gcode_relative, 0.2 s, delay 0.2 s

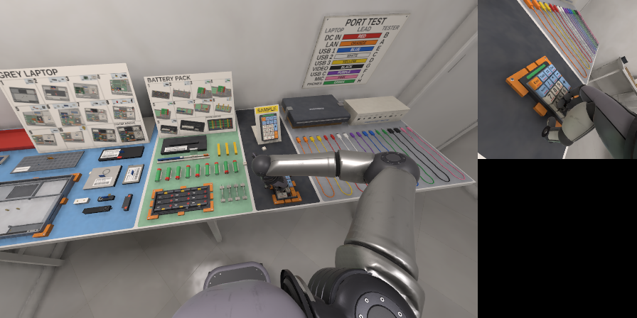R 412 -196 27, 1 15 -99, -3 -99 -15, 13, tips 14 21 90, 15 57 90, 6 36 62, -8 34 55. Base. Head -8 52. Camera 123 -12 621, 61 -8 -79, -14 -99 0

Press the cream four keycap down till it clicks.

G91 G1 X-0.3 Y-0.4 Z-0.1 A0.0 B0.0 C0.0 S14.4
M100 (index) -0.8 2.6 3.1
